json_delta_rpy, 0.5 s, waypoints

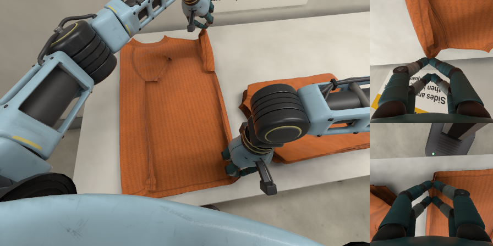R 262 -97 867, -6 -3 -100, -33 94 0, 0, tips 19 -5 132, 19 10 132, -19 8 132, -19 -6 132. L 740 75 951, 57 -20 -80, 9 98 -18, 0, tips 18 3 132, 19 -12 133, -19 -5 131, -19 5 131. Base. Head 12 60. Camera 119 13 1296, 48 10 -87, 20 -98 0

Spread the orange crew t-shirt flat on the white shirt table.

{"right": {"position": {"x": -16.6, "y": 40.9, "z": 13.3}, "rotation": {"roll": -0.5, "pitch": 2.4, "yaw": 1.7}, "thumb": {"thumb_x": -0.1, "thumb_y": 15.3, "thumb_z": -7.8}, "index": {"index_x": 0.0, "index_y": -21.6, "index_z": -11.2}, "middle": {"middle_x": 0.0, "middle_y": -21.9, "middle_z": -11.9}, "ring": {"ring_x": 0.0, "ring_y": 22.6, "ring_z": -12.6}}, "left": {"position": {"x": -12.9, "y": 73.7, "z": 30.9}, "rotation": {"roll": 12.6, "pitch": 1.1, "yaw": -10.8}, "thumb": {"thumb_x": 0.0, "thumb_y": -15.4, "thumb_z": -8.1}, "index": {"index_x": 0.0, "index_y": 24.8, "index_z": -12.5}, "middle": {"middle_x": 0.0, "middle_y": 19.6, "middle_z": -11.5}, "ring": {"ring_x": 0.0, "ring_y": -19.7, "ring_z": -11.5}}, "base": {"forward": -0.1, "left": 0.0, "turn_left": 0.0}, "head": {"pan": -0.1, "tilt": 0.0}}
